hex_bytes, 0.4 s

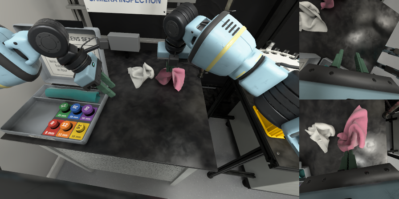R 83 319 439, 0 95 31, 100 2 -6, 2. L -137 314 312, 43 90 9, 19 1 -98, 36. Base. Head 8 50. Camera 458, 0 77 64, 100 0 0

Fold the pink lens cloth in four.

79484A59592092C522FFF8488427E57A28AC893AD2800800800800800
